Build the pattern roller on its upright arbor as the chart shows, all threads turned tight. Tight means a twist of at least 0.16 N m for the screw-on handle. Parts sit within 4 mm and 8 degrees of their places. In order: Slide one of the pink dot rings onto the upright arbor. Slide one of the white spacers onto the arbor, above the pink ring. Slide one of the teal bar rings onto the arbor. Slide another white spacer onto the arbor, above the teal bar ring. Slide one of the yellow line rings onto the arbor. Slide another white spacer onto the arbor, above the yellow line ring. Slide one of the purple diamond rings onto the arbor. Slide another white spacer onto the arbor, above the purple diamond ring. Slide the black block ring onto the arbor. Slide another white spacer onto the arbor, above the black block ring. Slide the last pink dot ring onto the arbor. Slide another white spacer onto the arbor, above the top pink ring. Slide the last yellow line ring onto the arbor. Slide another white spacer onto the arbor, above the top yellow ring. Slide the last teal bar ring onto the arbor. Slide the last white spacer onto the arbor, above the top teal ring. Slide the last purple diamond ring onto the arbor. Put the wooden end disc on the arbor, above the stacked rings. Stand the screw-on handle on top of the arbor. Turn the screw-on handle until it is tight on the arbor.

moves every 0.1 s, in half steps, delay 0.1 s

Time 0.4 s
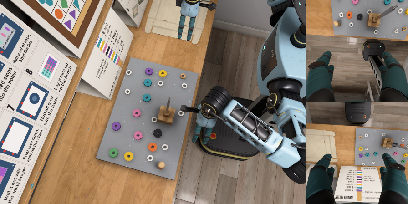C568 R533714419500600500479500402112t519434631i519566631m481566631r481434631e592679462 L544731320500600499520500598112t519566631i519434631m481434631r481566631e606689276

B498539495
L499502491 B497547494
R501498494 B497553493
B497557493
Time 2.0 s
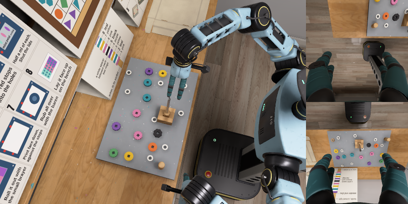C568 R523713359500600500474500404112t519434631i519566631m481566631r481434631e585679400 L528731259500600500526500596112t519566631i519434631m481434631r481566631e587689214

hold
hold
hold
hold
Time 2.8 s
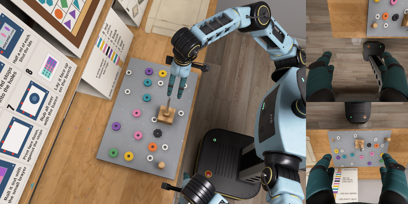C568 R523713359500600500474500404112t519434631i519566631m481566631r481434631e585679400 L528731260500600500526500596112t519566631i519434631m481434631r481566631e587689213

L479512496510506508500
L460520496517508513500e486546481
L441532496524512520500e479572473
L422546496530516526500e474598469
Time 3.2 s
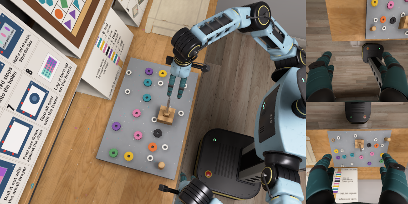C568 R523713359500600500474500404112t519434631i519566631m481566631r481434631e584679400 L522734259495600508530494595112t519566631i519434631m481434631r481566631e586695211

R503500501 L407558498534518533500e469624469
L393572502539520540500
L384586513540520546500
L378600526539520549500e464676506
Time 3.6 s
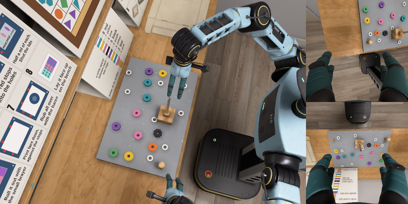C568 R523713359500600500474500404112t519434631i519566631m481566631r481434631e585679400 L506744259479594528542482589112t519566631i519434631m481434631r481566631e581715207

L377610541536518551500e463684528
L380618560533518553500e465686550
L388622581528516553500e468688574
L399622600525516553500e473680594
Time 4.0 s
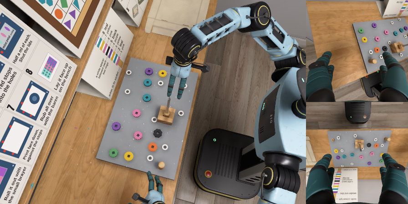C568 R523713359500600500474500404112t519434631i519566631m481566631r481434631e585679400 L487761267461579548556479580112t519566631i519434631m481434631r481566631e575743213

L415618618520514551500e481666610
L432608634515512547500e487648623
L446592646511510545500e493626629
L461574646509510541500e497604629
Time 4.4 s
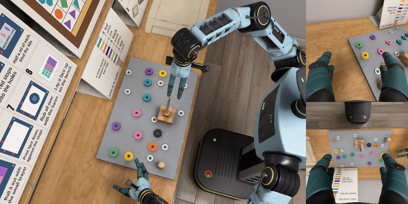C568 R523713359500600500474500404112t519434631i519566631m481566631r481434631e585679400 L474779285448562559566486574112t519566631i519434631m481434631r481566631e572767230

L474556641506510536500e501582619
L484540627503508531500e502564607
L492526608502506527500e503546589
L497516582501504521500e504530568
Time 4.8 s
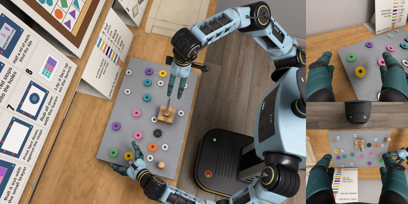C568 R523714359500600500474500404112t519434631i519566631m481566631r481434631e585679400 L470786306441551563571496570112t519566631i519434631m481434631r481566631e572778247

L500506554e504518545
hold
L503500512
hold
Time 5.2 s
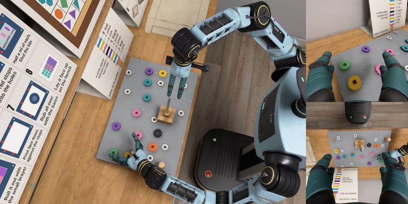C568 R523714359500600500474500404112t519434631i519566631m481566631r481434631e585679400 L469787312439548564572500569112t519566631i519434631m481434631r481566631e573780252

hold
hold
L503498501
hold
L504496500
L506496501
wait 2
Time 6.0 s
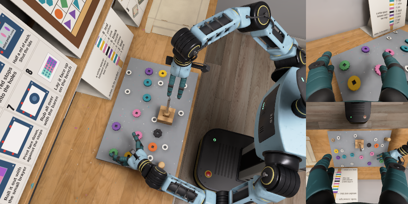C568 R523714359500600500474500404112t519434631i519566631m481566631r481434631e585679400 L470787312439548564572500569112t519566631i519434631m481434631r481566631e573781252

hold
R503500501
R503506493494496499500
R503518475486488497500
R505534450471478495500
R508550422454468491500
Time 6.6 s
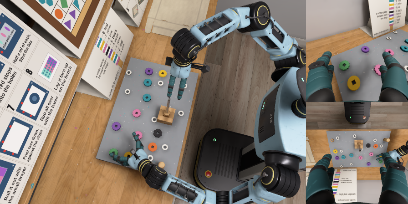C568 R523715357501600497477497403112t519434631i519566631m481566631r481434631e583680400 L470787312439548564572500569112t519566631i519434631m481434631r481566631e573781252

R514558393436460488500
R522556369417456488500
R531542349398456487500e461592536
R539516342380460489500e462608542
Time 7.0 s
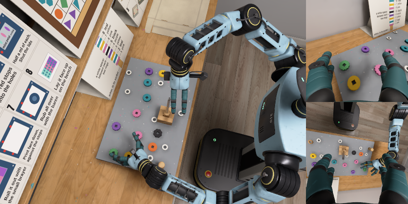C568 R525724340511593466496466406112t519434631i519566631m481566631r481434631e578691404 L470787312439548564572500569112t519566631i519434631m481434631r481566631e573781252

R539480347364470490500e466626544
R529442367351486491500e475646551
R506408403344508488500e487664551
R473386456343532482500e499676548
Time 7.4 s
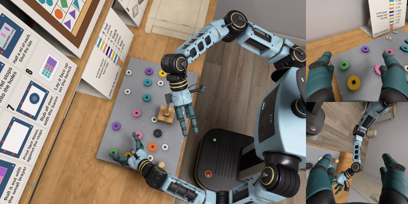C568 R530720314525550417505414450112t519434631i519566631m481566631r481434631e573710411 L470787312439548564572500569112t519566631i519434631m481434631r481566631e573781252

R434384515350554475500e517686543
R396406578363576465500e540692541
R365452635381594451500e563692537
R348516681403604438500e584688530
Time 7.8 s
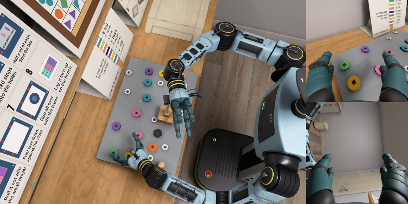C568 R520701315501474403490404526112t519434631i519566631m481566631r481434631e577737418 L470787312439548564572500569112t519566631i519434631m481434631r481566631e573781252

R352586709425604424500e604676523
R376654718450598411500e619662518
R412710712469586400500e635644513
R454752700481568385500e643622511
